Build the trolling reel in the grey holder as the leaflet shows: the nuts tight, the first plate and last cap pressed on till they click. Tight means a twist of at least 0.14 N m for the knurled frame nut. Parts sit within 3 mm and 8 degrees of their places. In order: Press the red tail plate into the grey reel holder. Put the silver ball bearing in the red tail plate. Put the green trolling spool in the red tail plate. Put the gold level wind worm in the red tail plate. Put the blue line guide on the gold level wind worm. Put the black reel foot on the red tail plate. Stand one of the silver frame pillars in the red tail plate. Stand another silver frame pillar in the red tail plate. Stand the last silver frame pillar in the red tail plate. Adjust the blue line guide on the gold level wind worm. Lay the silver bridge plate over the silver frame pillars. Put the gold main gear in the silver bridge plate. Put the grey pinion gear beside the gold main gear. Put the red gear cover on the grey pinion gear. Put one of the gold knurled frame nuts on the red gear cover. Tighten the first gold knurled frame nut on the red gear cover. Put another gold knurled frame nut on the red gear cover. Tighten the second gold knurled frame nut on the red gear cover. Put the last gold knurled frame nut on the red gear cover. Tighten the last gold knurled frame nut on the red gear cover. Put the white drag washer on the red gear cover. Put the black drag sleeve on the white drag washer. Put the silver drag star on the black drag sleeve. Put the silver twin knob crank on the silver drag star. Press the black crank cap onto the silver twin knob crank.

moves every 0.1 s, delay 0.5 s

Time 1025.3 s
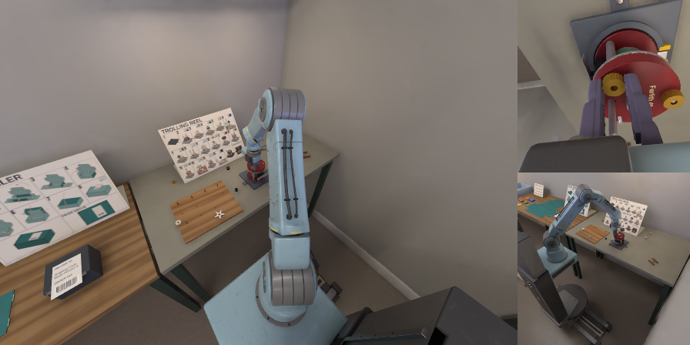C544 R494651410500600500454500589019e510546351

R497501503500556500500e473504497
R497501504500556500500
R498501504500557499500
R499501504500556500500
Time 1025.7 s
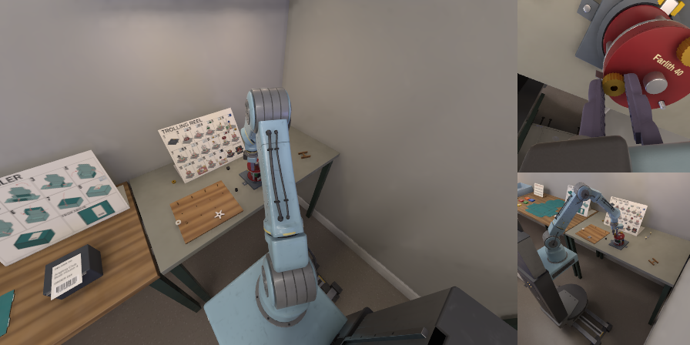C544 R492651410500600500536500593019e500547350

R500501504500557500500
R501501504499557500500
R502501504499556500500
R503501503500556500500
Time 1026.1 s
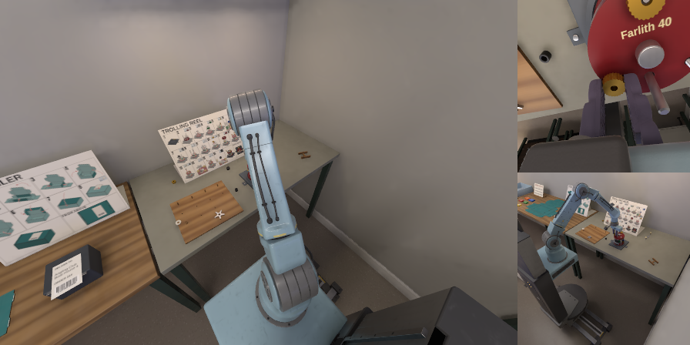C544 R491651412500600501594500535019e489549348

R504501503500556500500
R504501502500556500500
R504501501500557500500
R505501500500557500500
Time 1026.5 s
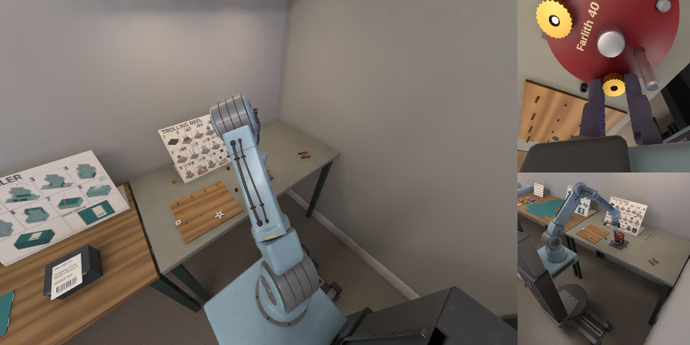C544 R491651413500600501588500453019e480553348

R504501499500556500500e477518499
R504501498500557500500e476520499
R504501497500557500500e477521499
R503501497500556500500
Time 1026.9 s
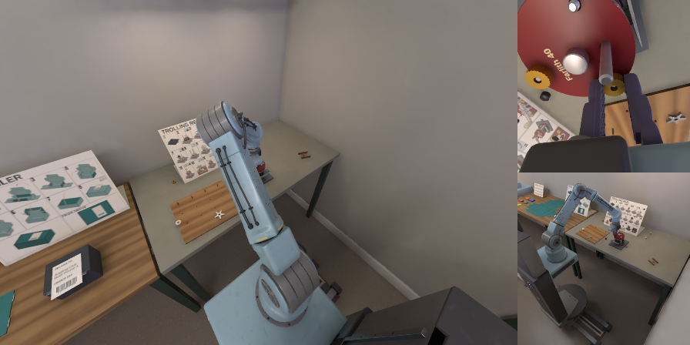C544 R493651415500600501523501403019e471558348

R502501496500556500500
R502501496500557500500
R501501495500556500500
R500501495500557500500
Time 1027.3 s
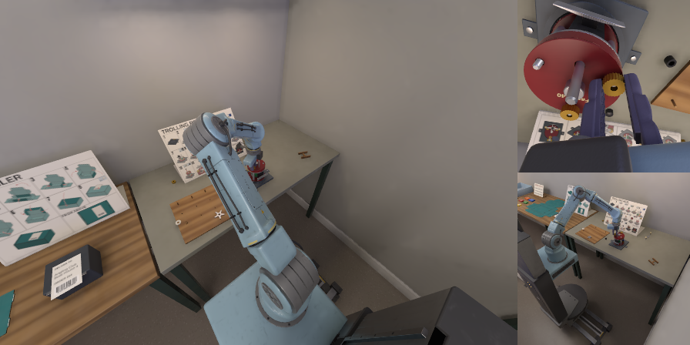C544 R494651414501600501442501419019e461566347

R499501496500557500500
R498501496500554500500
R498501497500547500500e486526499
R498501498500536500500
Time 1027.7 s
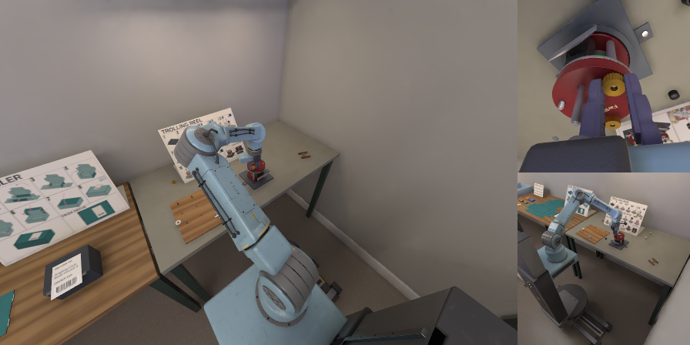C544 R495651413501600501401501489019e453575346

R499500499500520500500
R500500500500507500500
hold
hold
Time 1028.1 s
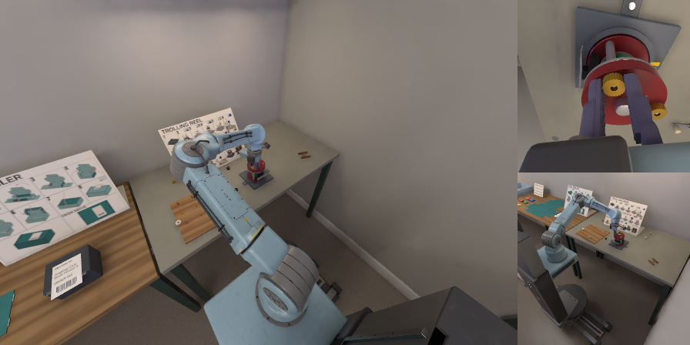C544 R495651411500600501424500565019e446586346

R500500500500500500510
R500500500500500500506
hold
hold
